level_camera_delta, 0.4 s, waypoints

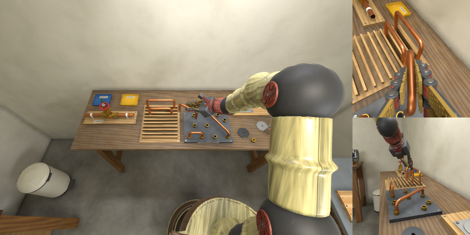R 73 740 552, -58 67 46, 48 -18 86, 13. Camera 1775, 0 84 55, 100 0 0

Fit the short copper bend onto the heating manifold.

R582513500500528499487
